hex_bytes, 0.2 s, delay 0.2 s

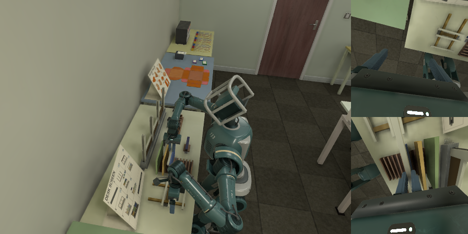R 31 1140 1216, 0 100 -1, -99 0 16, 11. L 44 990 714, 0 100 0, 16 0 99, 110. Base. Camera 1342, 3 58 81, 100 -5 0

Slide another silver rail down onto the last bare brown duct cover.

6058F471C800800800FFF800800800800800800000800800800
